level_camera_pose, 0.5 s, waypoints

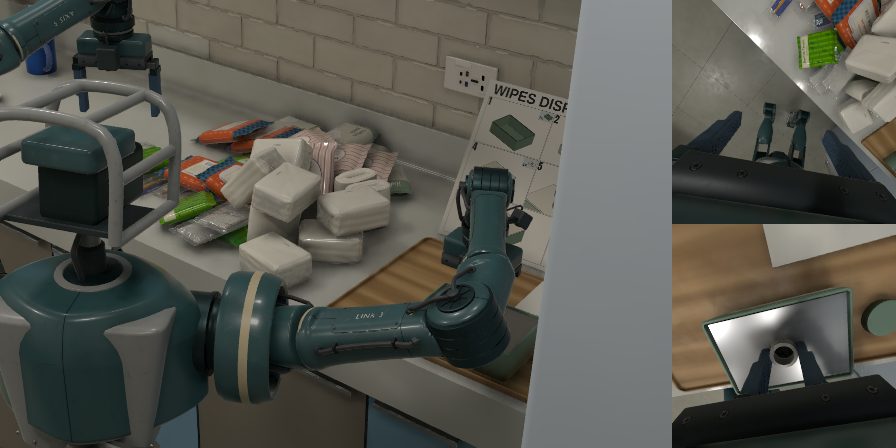R 234 876 1355, -1 100 0, 81 1 -59, 34. L -343 660 1622, 0 100 0, 99 0 -12, 110. Base. Camera 943, 1 47 88, 100 -2 0
R558719589499600500581501441034 L414665656500600500599500488110 B500500500

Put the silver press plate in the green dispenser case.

R559723589500600500581501441000 L414665655
